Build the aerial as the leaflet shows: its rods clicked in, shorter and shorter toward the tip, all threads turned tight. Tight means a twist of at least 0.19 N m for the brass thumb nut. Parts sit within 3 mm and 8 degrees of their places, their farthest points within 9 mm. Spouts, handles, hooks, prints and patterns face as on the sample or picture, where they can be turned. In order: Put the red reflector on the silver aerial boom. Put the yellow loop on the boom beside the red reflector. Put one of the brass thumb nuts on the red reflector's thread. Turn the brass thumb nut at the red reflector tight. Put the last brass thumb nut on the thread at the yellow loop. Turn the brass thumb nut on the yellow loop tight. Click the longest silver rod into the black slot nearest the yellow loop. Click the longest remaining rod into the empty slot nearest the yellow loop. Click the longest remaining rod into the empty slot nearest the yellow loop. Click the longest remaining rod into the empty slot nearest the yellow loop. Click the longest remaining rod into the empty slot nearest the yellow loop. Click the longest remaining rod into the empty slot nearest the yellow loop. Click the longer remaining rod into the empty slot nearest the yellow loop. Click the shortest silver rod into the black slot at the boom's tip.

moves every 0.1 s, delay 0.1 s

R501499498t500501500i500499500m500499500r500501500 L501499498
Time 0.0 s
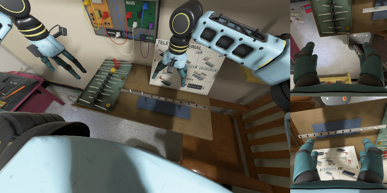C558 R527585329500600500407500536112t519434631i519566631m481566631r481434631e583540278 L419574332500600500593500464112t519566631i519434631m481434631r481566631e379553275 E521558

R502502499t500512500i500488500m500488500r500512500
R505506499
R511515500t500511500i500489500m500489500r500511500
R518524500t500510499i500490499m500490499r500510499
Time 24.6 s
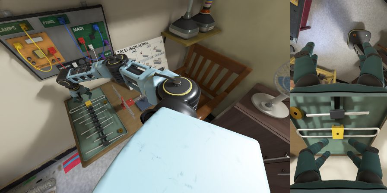C552 R395640358487598518418500443046t519469631i519531631m481530631r481470631e475565338 L396576158500600500541500591112t519566631i519434631m481434631r481566631e450554115 E434552

R502508501501499500500
R502516501
R503522501
R502524501
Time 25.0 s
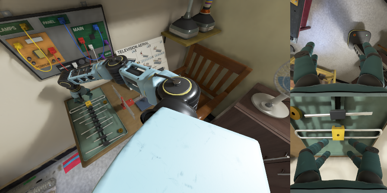C552 R395643359487597519418500442046t519469631i519531631m481530631r481470631e475566338 L396576158500600500541500591112t519566631i519434631m481434631r481566631e450554115 E434552

R502522501
R502517500
R502512500
hold
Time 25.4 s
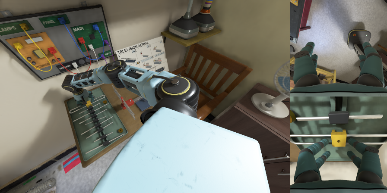C552 R396650359488597519418501442046t519469631i519531631m481530631r481470631e474570335 L396576158500600500541500591112t519566631i519434631m481434631r481566631e450554115 E434552

hold
hold
R501500500
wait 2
Rt500506500i500494500m500494500r500506500
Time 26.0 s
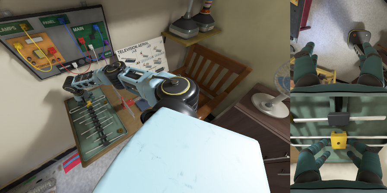C552 R396651359487597519418501442046t519469631i519531631m481530631r481470631e473571334 L396576158500600500541500591112t519566631i519434631m481434631r481566631e450554115 E434552

Rt500512500i500488500m500488500r500512500
Rt500512500i500487500m500488500
Rt500503500i500497499m500497499r500503500
Rt500503498i500492497m500494497r500505498
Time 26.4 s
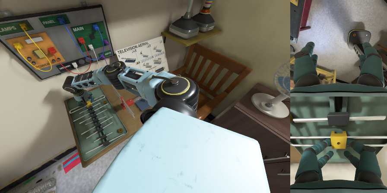C552 R396651359487597519418501442031t519477632i519524632m481520631r481479631e473571334 L396576158500600500541500591112t519566631i519434631m481434631r481566631e450555115 E434552

Rt500509496i500483493m500487494r500512495
Rt500514495i500476491m500480492r500520492
Ri500478492m500484494r500516494
Rt500516495i500476491m500489496r500511495
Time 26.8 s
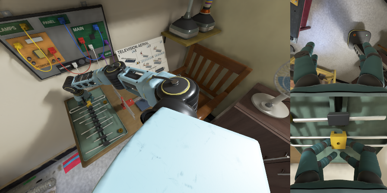C552 R396651359487597519418501442029t519477630i519522631m481507625r481492626e473571334 L396576158500600500541500591112t519566631i519434631m481434631r481566631e450554115 E434552

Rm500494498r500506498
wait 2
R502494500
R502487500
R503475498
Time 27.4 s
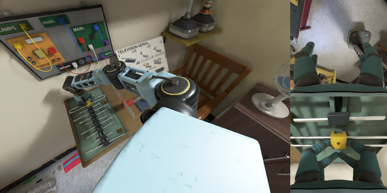C552 R396651359487597519418501442028t519478630i519523631m481506626r481493626e474571335 L396576158500600500541500591112t519566631i519434631m481434631r481566631e450555115 E434552

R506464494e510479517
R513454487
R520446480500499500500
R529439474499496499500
